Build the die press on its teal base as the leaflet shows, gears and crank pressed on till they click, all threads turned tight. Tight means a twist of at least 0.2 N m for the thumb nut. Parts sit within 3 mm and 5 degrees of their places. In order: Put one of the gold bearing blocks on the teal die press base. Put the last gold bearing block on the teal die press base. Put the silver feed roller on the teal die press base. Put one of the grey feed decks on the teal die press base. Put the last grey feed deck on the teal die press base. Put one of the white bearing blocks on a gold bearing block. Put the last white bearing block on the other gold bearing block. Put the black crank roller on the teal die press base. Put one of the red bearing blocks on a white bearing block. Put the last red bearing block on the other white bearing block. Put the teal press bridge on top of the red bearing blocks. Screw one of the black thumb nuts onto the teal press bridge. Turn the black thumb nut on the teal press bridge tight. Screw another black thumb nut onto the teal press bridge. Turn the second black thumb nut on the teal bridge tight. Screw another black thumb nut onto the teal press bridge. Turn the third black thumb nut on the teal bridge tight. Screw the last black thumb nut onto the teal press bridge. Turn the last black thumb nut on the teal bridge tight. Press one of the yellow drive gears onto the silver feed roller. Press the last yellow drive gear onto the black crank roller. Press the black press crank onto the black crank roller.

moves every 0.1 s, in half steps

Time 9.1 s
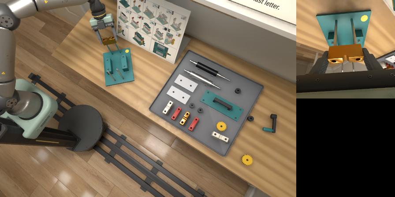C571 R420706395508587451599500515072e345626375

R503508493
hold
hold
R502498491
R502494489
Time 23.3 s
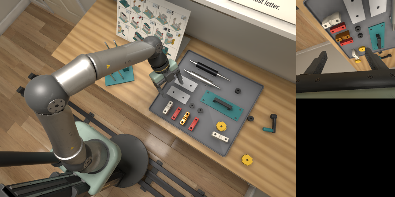C571 R505691315529588462580500560086e424600285

B499449501
B500455501
B499461500
B499467500
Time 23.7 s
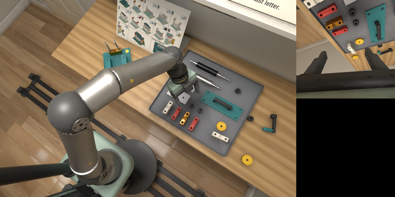C571 R521691304529588462580500560086e441600274

B500473500
B500480500
B500487500
hold
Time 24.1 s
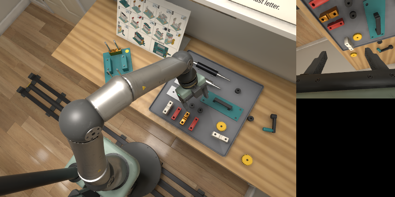C571 R527691299529588462580500560086e449600268

hold
hold
hold
hold
hold
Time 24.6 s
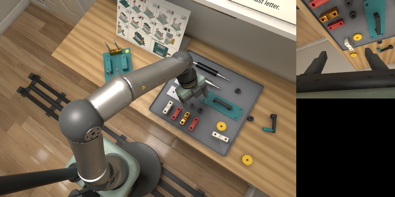C571 R527691300529588462580500560086e449600268

R495516497500496500500
R488536491500490500500
R478566483500480500500
R470592478502472502494
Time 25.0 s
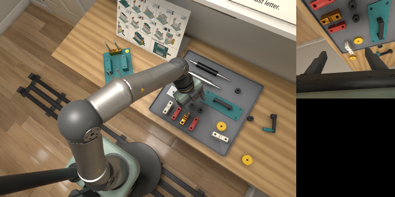C571 R524700297533588464575500567086e448600268

R466602477502470502500
R466598475500470502500
R473574482500476502500
R485546489500486500500
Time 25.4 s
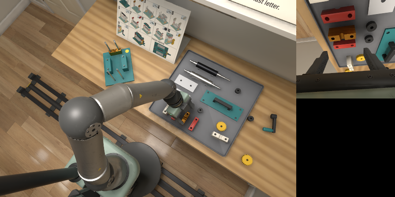C571 R518720293538588472559500581080e448601270

R493520495500494500500
R498504498
hold
R500500500
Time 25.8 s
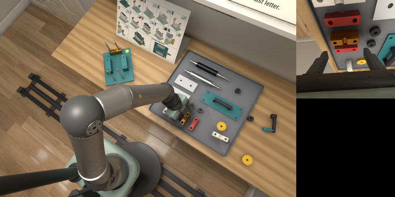C571 R517723292539588473556500583080e448602271

R500502500
R500512500
R500526500
R500538500
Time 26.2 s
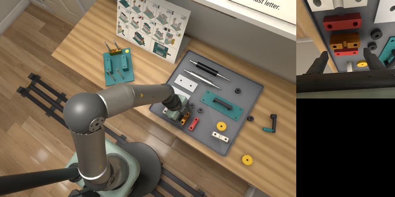C571 R517727292539588473557500582080e449603274

R500542500500498500500
R500536500
R500526500
R500514500
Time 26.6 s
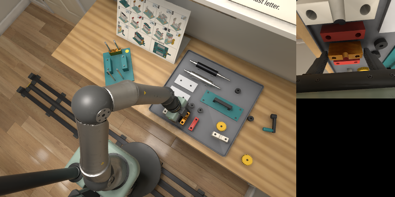C571 R517734292539588474556500583080e451607279

hold
R500500500
hold
R500500500500500500479
hold
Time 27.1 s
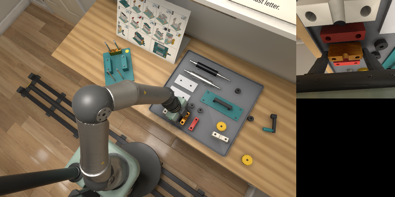C571 R517734292539588474556500583072e451607280

hold
hold
R500496500
R500484500
R495466503500502500500
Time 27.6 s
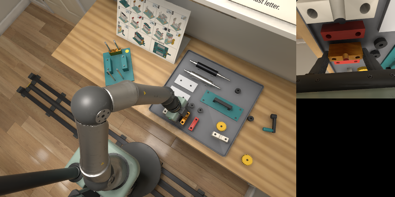C571 R517732292539588474556500583072e451607279

R477442516502506500500
R456424531500512500500
R434422544500518500500
R420430553500522500500
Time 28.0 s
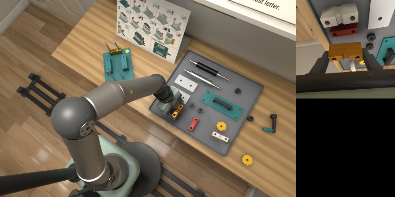C571 R505716300536588470565499576072e444600270

R414434557500522500500
R414436557500522500500
R413438557500524500500
R409442560500524500500
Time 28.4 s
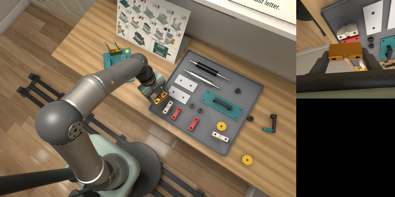C571 R486702312530589465577499564072e437598267

R408448562498524500500
R406456563498526500500e472510529
R402466566500528500500
R398476566500528500500
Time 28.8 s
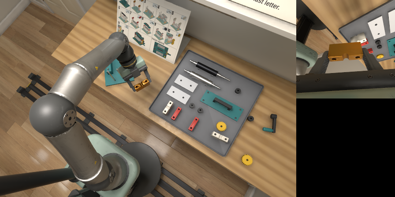C571 R465694326522588459588500547072e431599272

R399486568500526500500
R397496569500526500500
R397502569500528500500
R401506568500528500500
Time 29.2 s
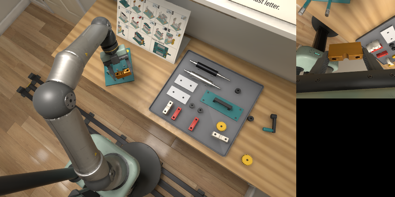C571 R442693342513588455596500528072e426606283

R404510565500526500500
R414514557500522500500
R446524535500514500500
R479530515
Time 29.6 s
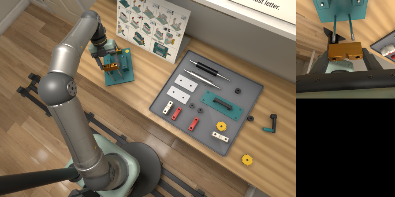C571 R428697352508588454599499515072e421614293

R495518503
hold
R500498500
hold
hold
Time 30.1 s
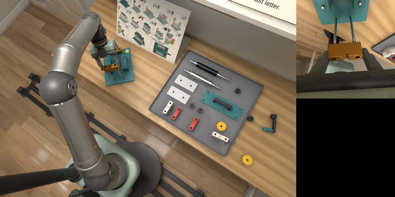C571 R427699352507588454599500515072e421615294

R500498500498502500500
R500500498
R500508498
R500514498
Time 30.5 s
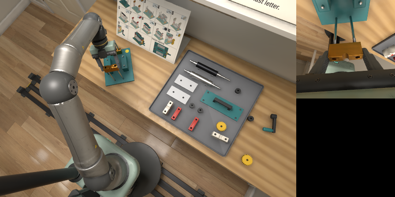C571 R427700352507588453599500514072e421615295

R500520500
R500522500
R500520500
R500518500
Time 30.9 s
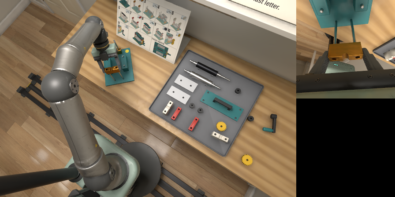C571 R427705352507588453599500514072e421616296

R500510500
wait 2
R500500500
R500492500
hold
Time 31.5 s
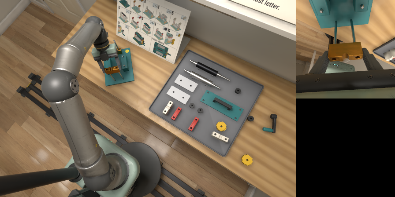C571 R427705352507588453599500514072e421617296

hold
hold
R500496500500498500500
R500498500
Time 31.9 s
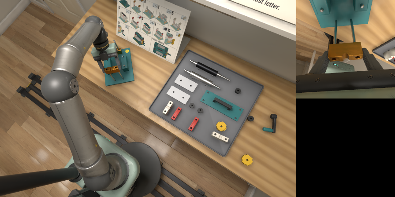C571 R427704352507588453599500515072e421616296

R498504500
R500508500
R500506500
hold
hold
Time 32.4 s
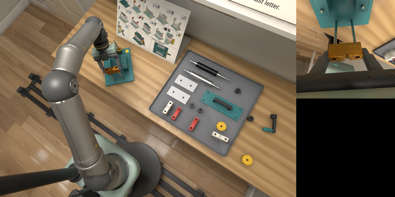C571 R427705352507588453599500515072e421617297

R500496500
R500490500
hold
R500494500
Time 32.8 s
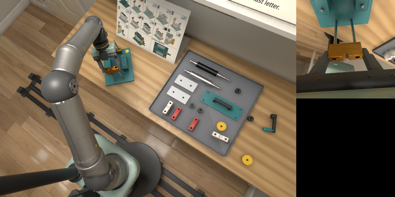C571 R427704352507588453599500515072e421616296

hold
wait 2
R500498498
R500504498e494500499
R500510500e492504502
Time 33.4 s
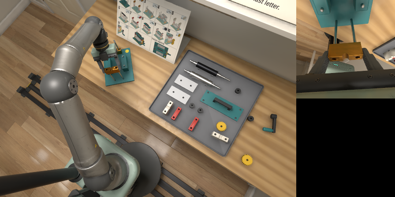C571 R427705351507588453599500515072e420616296

R500508500
hold
hold
hold
R500512500
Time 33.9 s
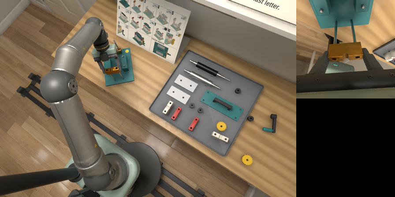C571 R427706351507588453599500515072e420617296

R500528500
R500544500
R500554500
R500558500
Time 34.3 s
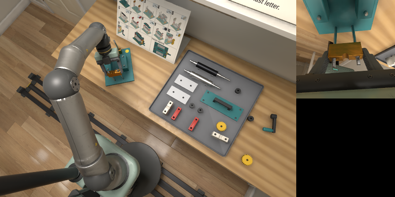C571 R427715351507588453599500515072e419620299

R500558500
R500556500
R500552500
R500538500
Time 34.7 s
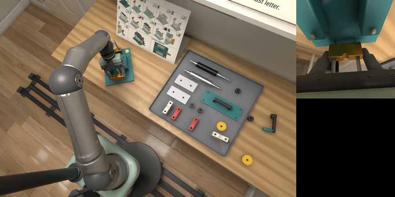C571 R427728351507588453599500515072e419625304

R500522500
R500510500
hold
hold
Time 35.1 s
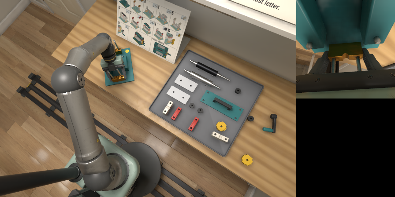C571 R427732351507588453599500515072e419627305

hold
hold
R500500500500500500514
hold
hold
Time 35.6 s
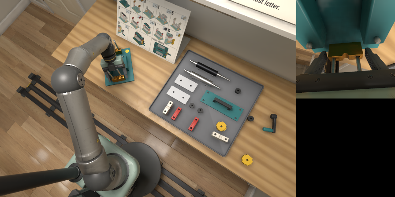C571 R427732351507588453599500515086e419627305

hold
R500496500
R500482500
R500462500
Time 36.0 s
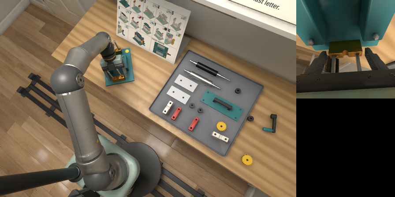C571 R427729351507588453599500515086e419626305

R500434500
R500412500
R500402498
R500402498500500500500
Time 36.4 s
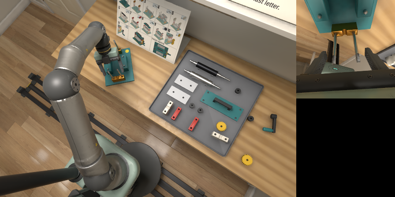C571 R427709351507588454599500515086e420618298

R502400498
R505400495500504500500
R516404482502518500500e505466460
R530412462502532500500
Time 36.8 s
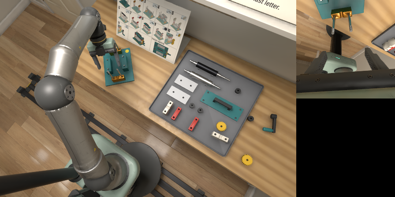C571 R429687348503589455600499506086e421611290

R550436439503552497500
R571466426505568495500
R589492432506576492500
R601512448504578491460
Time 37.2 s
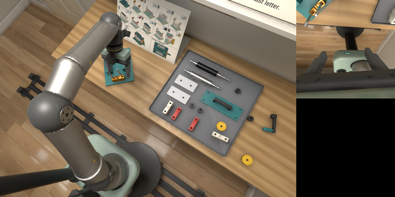C571 R446682333485591462589496454085e428601275

R609528475502574491460
R613538501502566491469
R614546515500560492500
R616550521500556492500
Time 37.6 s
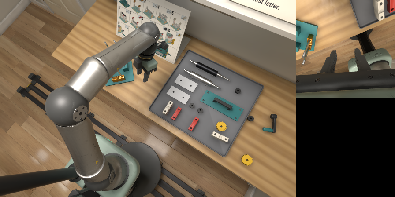C571 R472690333474593473555492417040e437603278

R614550523500556492500
R614550523500556492500
R614550523499556494500
R614550523499556494500e561562552
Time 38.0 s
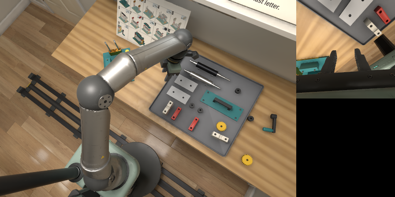C571 R497701338469594485514489402040e449614289

R616550525496556493500
R614548525496556493500
R616550523496556493500
R614550523497556495500
